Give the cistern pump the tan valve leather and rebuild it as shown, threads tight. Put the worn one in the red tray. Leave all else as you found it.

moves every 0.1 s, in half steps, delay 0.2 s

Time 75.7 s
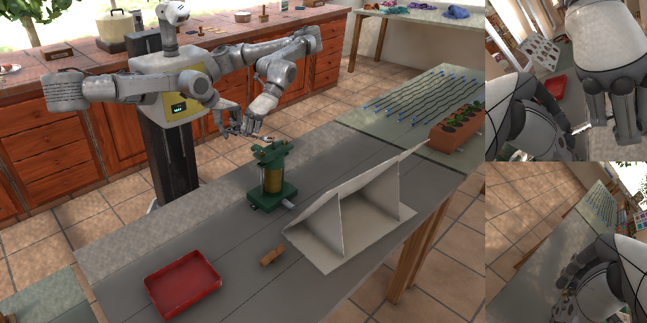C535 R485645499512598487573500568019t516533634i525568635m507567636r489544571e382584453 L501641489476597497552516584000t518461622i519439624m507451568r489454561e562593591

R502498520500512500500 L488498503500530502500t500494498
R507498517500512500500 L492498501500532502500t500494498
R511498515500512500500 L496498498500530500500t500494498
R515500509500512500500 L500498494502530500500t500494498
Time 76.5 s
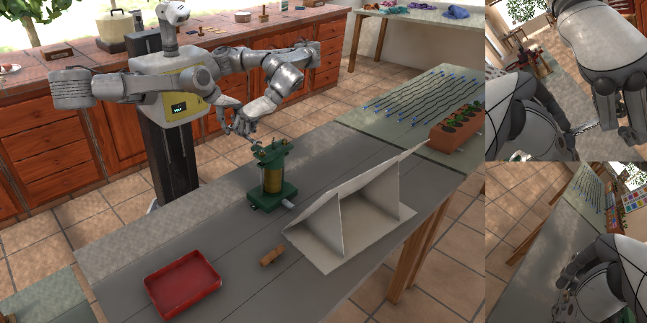C535 R487645505509599486583500555019t516533634i525568635m507567636r489544571e387582453 L497641489476597507582516555000t518461622i519439624m507451567r489454560e560604578

R513498493 L505498488500514500500t500494498
R506498498 L502498494t500494498
Lt499494498
R498498504498502500500 L498496502500500498500t499494498
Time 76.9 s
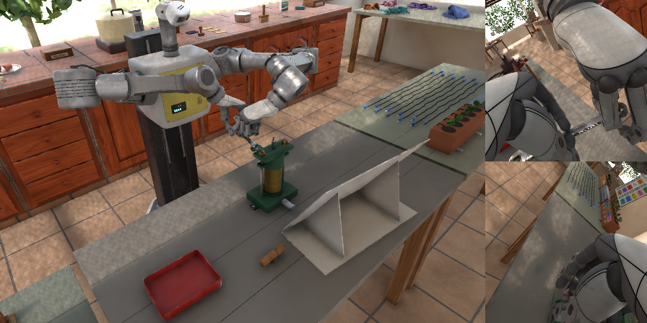C535 R491645503509599485586500550019t516533634i525568635m507567636r489544571e390582453 L499641486477597510589516543000t518461622i519439624m507451567r489454560e557606572

L498498502t499494498
R500498502500500500500 Lt499494498
Lt499494498
Lt499494498
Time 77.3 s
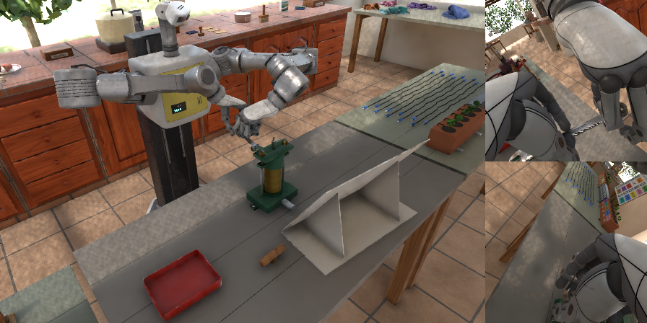C535 R491645503508598485587500550019t516533634i525568635m507567636r489544571e390582453 L499641485478597511589515543000t518461622i519439624m507451567r489454560e557606571

R500498500 L500496502498498504500t499494498
R504498496 L504494500495496508500t499494498
R507500491 L508496497495496508500t499494498e504510506
R509500491 L510498495t499494498
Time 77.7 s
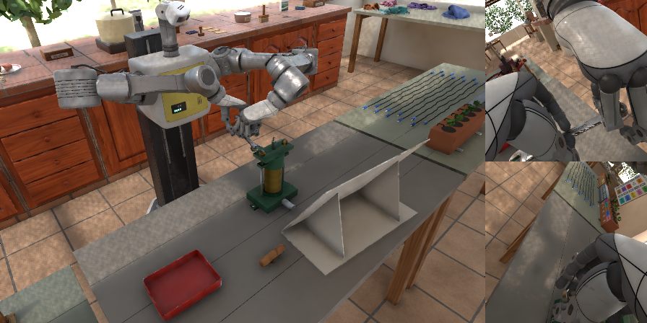C535 R491645503509599485587500550019t516533634i525568635m507567636r489544571e390582453 L499641485477597510589516543000t518461622i519439624m507451567r489454560e557607571

R508498493 L508498493500500502500t499494498
L502500496t499494498
R500498500 L500502500500498500500t499494498
R500498500 L498502500498496500500t499494498
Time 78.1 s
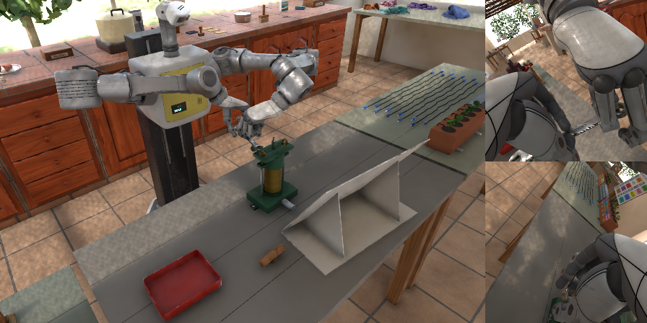C535 R493645501508599485587500550019t516533634i525568635m507567636r489544571e391583453 L501641484473596508587521544000t518461622i519439624m507451567r489454560e557608572

R502498500 L500500500500498500500t499494498
R502498500 L504500502500506500500t499494498
R502500500 L506498502t499494498
L502498500500502500500t499494498
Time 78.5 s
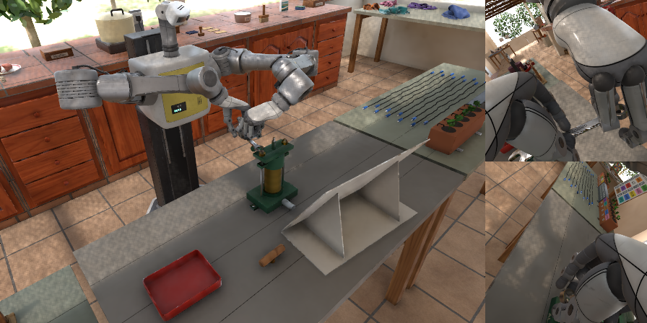C535 R493645500509599485587500550019t516533635i525568635m507567636r489544571e391583453 L501641483473596508587521545000t518461622i519439624m507451567r489454560e557608572

R500498502 L498498498500498500500t499494498
L498498500t499494498
L498498502500498500500t499494498
Lt499494498
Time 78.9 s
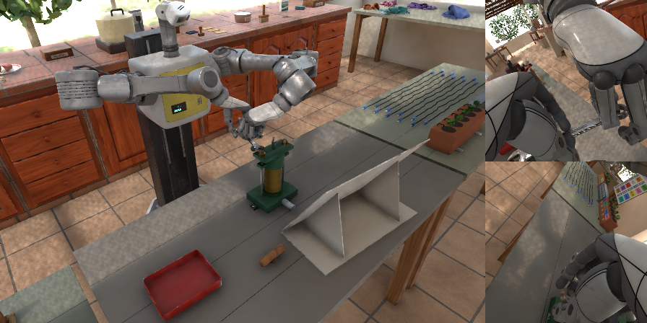C535 R494645500508599485587500550019t516533634i525568635m507567636r489544571e391583453 L501642482473596508588521543000t518461622i519439624m507451567r489454560e557609571

Lt499494498
Rt501504500i500496500m500496500 Lt499494498
Rt501506500i500495500m500494500 Lt499494498
Rt500501500i500495500 Lt499494498
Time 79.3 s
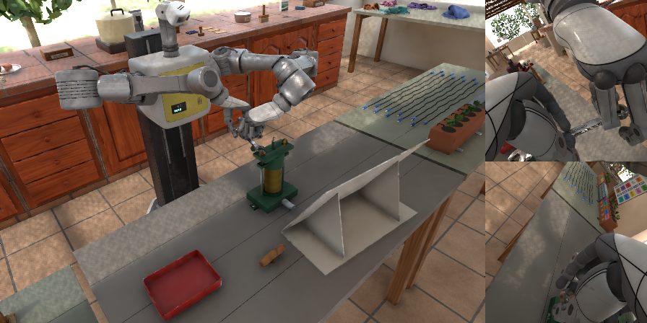C535 R494645500509599485587500550019t516533635i525568635m507567636r489544571e391583453 L501642482473596508587521544000t518461622i519439624m507451567r489454560e557609571

Rt500502499i500499499m500499499 Lt499494497
Rt501508498i500496499m500496498r500500499 Lt499494497
Rt502515496i499494498m500494497r500500497 Lt499494498
Rt500498501i500498501m500499501r501500500 Lt499494498
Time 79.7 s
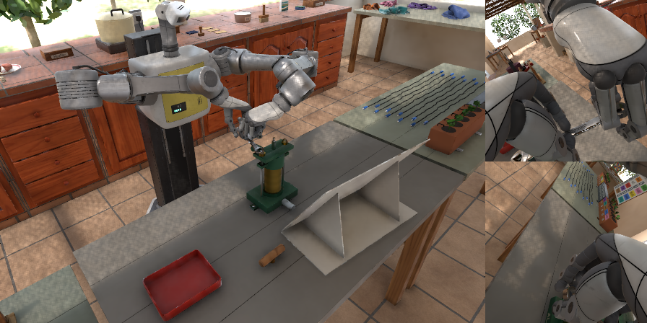C535 R494645500509599485587500550010t516537634i525563635m507562635r489544571e391583453 L501642482473596508587521544000t518461622i519439624m507451567r489454560e557609571

Rt500501499i500501500m500501500r500500501 Lt499493498
Rt500505497i500500499m500499499r500500498 Lt499493498
Rt500499501i501501501m500502501r500500501 Lt499493498
Ri501501501r500500501 Lt499493498
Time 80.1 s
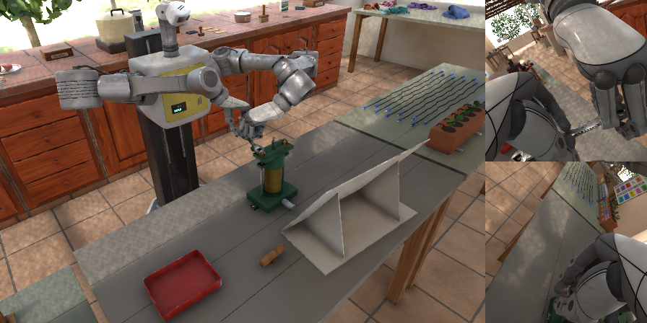C535 R494645500509599485587500550003t517541633i525560635m507560634r489543571e391583453 L501642482473596508587521544000t518462622i519439624m507451567r489454560e557609571

Lt499493498
Rt500499501 Lt499493498
Lt500496499i501503498
Lt500501500i500501500
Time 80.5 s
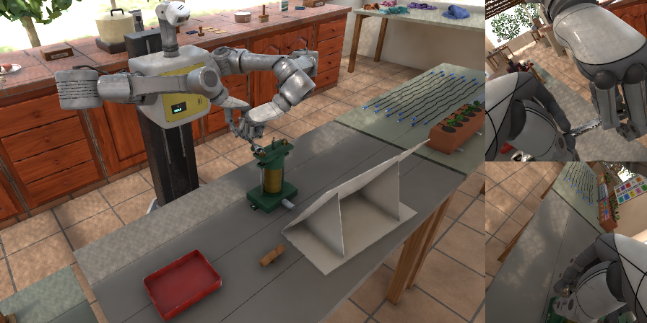C535 R494645500509599485587500550006t517539635i526561635m507561636r489544571e391583453 L501642482473596508587521544000t518462622i519439624m507451567r489454560e557609571

Li500499500
Rt500501500 Lt500501500
Rt500501499 Lt500501500i500498500
Lt500502500i500498500
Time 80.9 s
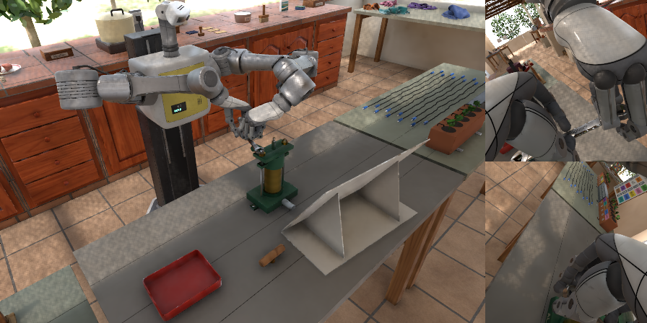C535 R494645500509599485587500550006t517539635i526561635m507561636r489544571e391583453 L501642482473596508587521544002t517463622i519439624m507451567r489454560e557609571

Lt499505500i499495500m500500501r500500501
Lt499507500i499493500m500501506r500502505
Lt499504500r500503507
Lt500501500m499500506r500503507
Lt500498500m499500506r500501506
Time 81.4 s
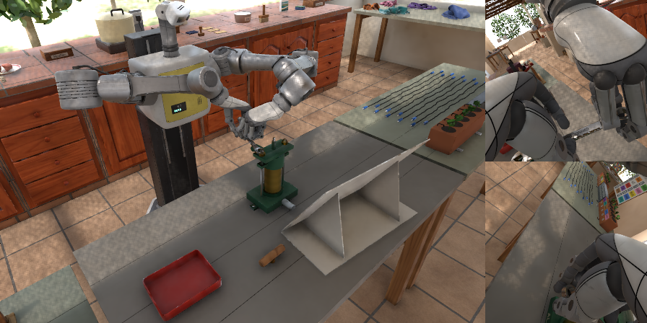C535 R494645500509599485587500550006t517539634i526561635m507562636r489544571e391583453 L501641482473596508587521544009t517468622i518434624m507452569r489454561e557609571

Li500500499m500501506r500500504
L498498502502500496500m500500502
L498498502503502490500m500500502r500500501
R496498498 L498496502505502488500m500500502r500500501
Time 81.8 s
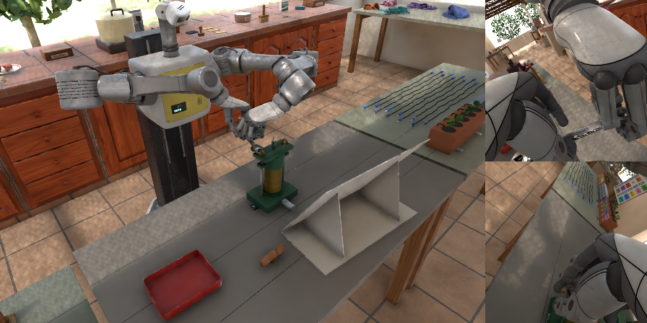C535 R494645500509599485587500550006t517539634i526561635m507562636r489544571e391583453 L501641482473596508587521544010t517468622i518430624m507453578r489457570e557609571

R491498493 L498494500507502485500m500500502
R496498494 L498492498507502485500m500500501
R510498503 L498492498507502483500
R514500505 L502492498505500488500
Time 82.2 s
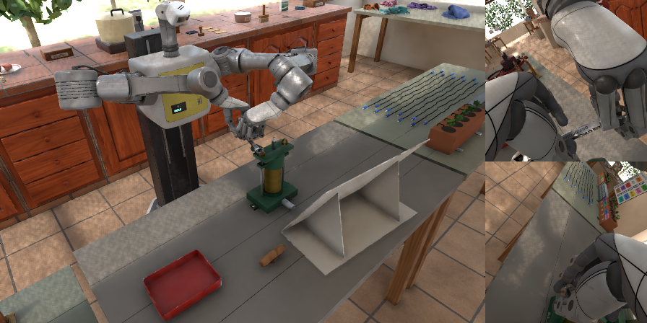C535 R493645499508599485587500550006t517539634i526561635m507562636r489544571e390583453 L502641482480597512589513544010t517468622i518431623m507453580r489457571e555605569

R502500496 L504496498
R493498490 L504498496
R497498492 L502498496e493494488
R506498496 L502498498e496496494
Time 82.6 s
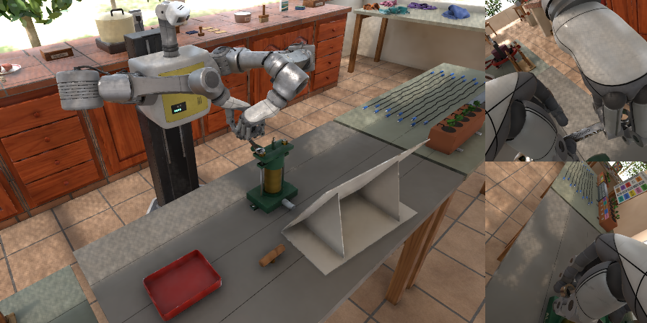C535 R495645498508599485587500550006t517539634i526561635m507562636r489544571e391583453 L502640482488598515590504544010t517468622i518431623m507453580r489457571e553602566

R510498495
Ri499499500
R498498504t500501500 L500498502
hold
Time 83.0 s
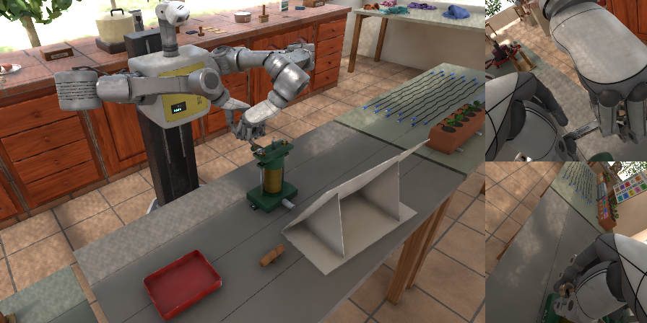C535 R495645497509599485587500550006t517539634i526562635m507562636r489544571e391583453 L503640481488598515590504544010t517468622i518431623m507453580r489457571e552601565

hold
hold
hold
R494500500500498500500 L498498502
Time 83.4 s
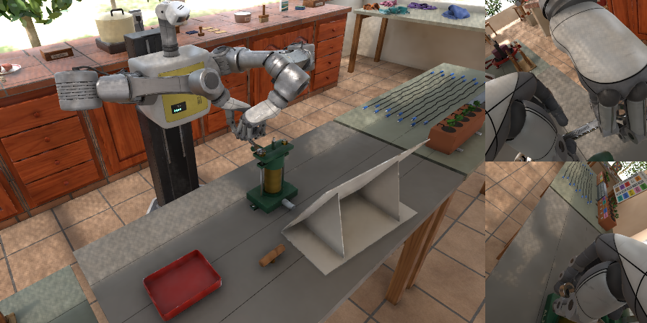C535 R495645497509598485587500550006t517539634i525561636m507562636r489544571e391583453 L503640481488598515590504544010t517468622i518431623m507453580r489457571e552601565

R488500499 L496498502500496500500
R479498494500498500500t500502500 L494498500500492500500
R475496488500496500500 L494498500500490500500
R473498484500494500500 L492498499500488500500
R468500478500492500500t500499500i500496499 L490498497500482500500
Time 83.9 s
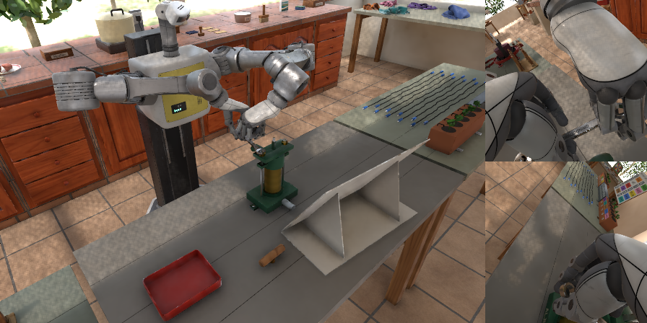C535 R493645496509599485586500551006t517540635i525561636m507562636r489544571e388584453 L502640480488598515589504546010t517468622i518431623m507453580r489457571e552601566

R464500473500490500500i499491498 L485498491500474500500
R461500465500488500500i498489497e456502501 L481498487500470500500
R463500459500486500500i497488497m500498499 L479498486500466500500
R467498456500486500500i496487496m500497499 L481500483500462498500
